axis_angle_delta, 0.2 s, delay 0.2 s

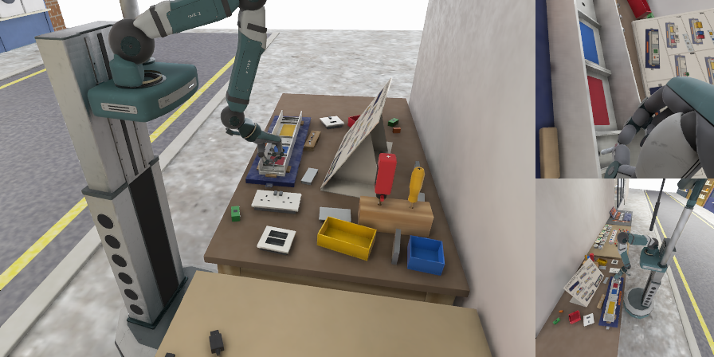R 383 209 47, 25 -11 -96, 63 77 8, 0, tips 18 36 106, 19 54 109, 6 45 65. Base. Camera 728 -828 688, -28 79 -54, 95 32 -3

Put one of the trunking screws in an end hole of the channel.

position: 0.0 0.0 -0.7; rotation: 0.80 0.02 0.60 0.1; thumb: 0.1 0.4 -0.2; index: 0.0 -0.3 -0.2; middle: 0.0 0.0 0.0
base: 0.0 0.0 0.0
